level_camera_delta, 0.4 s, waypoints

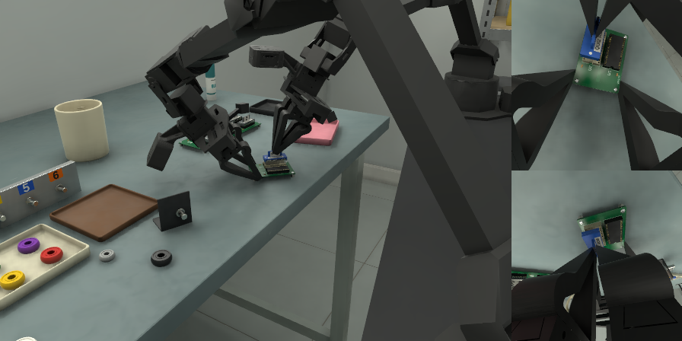R 28 272 666, -49 86 -10, 19 0 -98, 1. L -14 301 644, 58 81 11, 19 0 -98, 49. Camera 1173, -1 43 90, 100 2 0

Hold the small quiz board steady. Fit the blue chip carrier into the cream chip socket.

R501498501501500499499 L500500500500500500490
